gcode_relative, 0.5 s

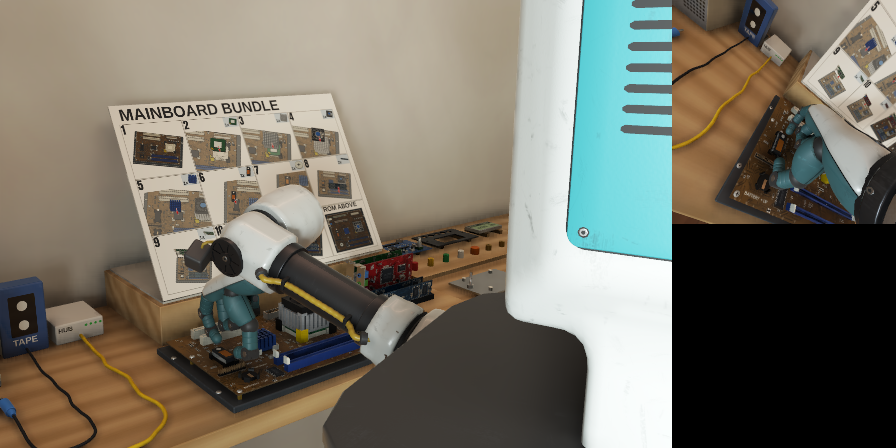R 528 -254 31, 1 1 -100, 94 -33 1, 26, tips 17 18 107, 17 73 108, 7 44 63, -10 42 56, -22 41 51. Base. Camera -36 406 432, 50 -82 -26, -85 -52 1

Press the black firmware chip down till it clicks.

G91 G1 X-17.0 Y5.9 Z-4.8 A-0.5 B0.3 C0.0 S24.4
M100 (index) 1.0 0.0 1.0
M100 (middle) -1.0 0.0 8.2
M100 (ring) 0.1 -1.4 5.2
M100 (little) -0.3 -2.0 7.1
